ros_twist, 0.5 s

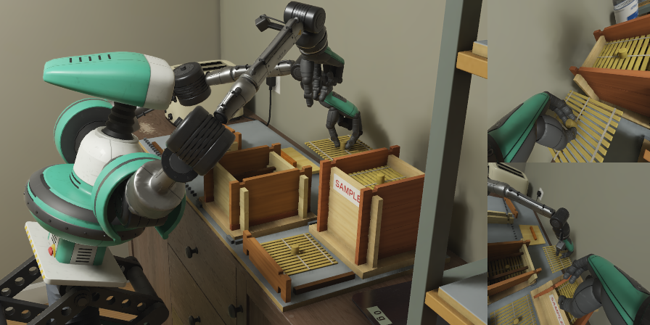R 498 -248 380, -1 0 -100, 82 57 0, 31, tips 15 24 124, 24 70 125, 6 69 125, -10 40 66, -21 39 59. L 671 -115 191, 0 -1 -100, -86 52 0, 10, tips 15 -36 123, 23 -61 125, 6 -60 124, -10 -42 57, -22 -41 52. Base. Camera -234 -1419 842, 39 82 -41, 90 -43 0

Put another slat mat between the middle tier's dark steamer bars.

right_twist: {linear: {x: 0.000, y: 0.000, z: 0.000}, angular: {x: 0.00, y: 0.00, z: 0.00}}
right_gripper: {position: 0.031}
right_thumb: {thumb_x: 0.000, thumb_y: 0.000, thumb_z: 0.000}
right_index: {index_x: 0.000, index_y: 0.000, index_z: 0.000}
right_middle: {middle_x: 0.000, middle_y: 0.000, middle_z: 0.000}
right_ring: {ring_x: 0.000, ring_y: 0.000, ring_z: 0.000}
right_little: {little_x: 0.000, little_y: 0.000, little_z: 0.000}
left_twist: {linear: {x: -0.031, y: 0.006, z: 0.147}, angular: {x: 0.00, y: 0.00, z: -0.51}}
left_gripper: {position: 0.000}
left_thumb: {thumb_x: 0.000, thumb_y: 0.000, thumb_z: 0.000}
left_index: {index_x: 0.000, index_y: 0.000, index_z: 0.000}
left_middle: {middle_x: 0.000, middle_y: 0.000, middle_z: 0.000}
left_ring: {ring_x: -0.002, ring_y: -0.002, ring_z: -0.002}
left_little: {little_x: 0.000, little_y: 0.000, little_z: 0.000}
cmd_vel: {linear: {x: 0.000, y: 0.000}, angular: {z: 0.000}}
